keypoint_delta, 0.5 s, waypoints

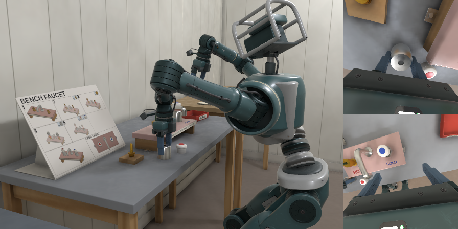R 117 185 1611, -24 96 12, 45 0 89, 110. L -28 401 1249, 1 100 0, 44 0 90, 51. Base. Camera 434, 0 20 98, 100 0 0

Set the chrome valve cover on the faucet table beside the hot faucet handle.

R500500500 L500501500509500519491500481 B500500500
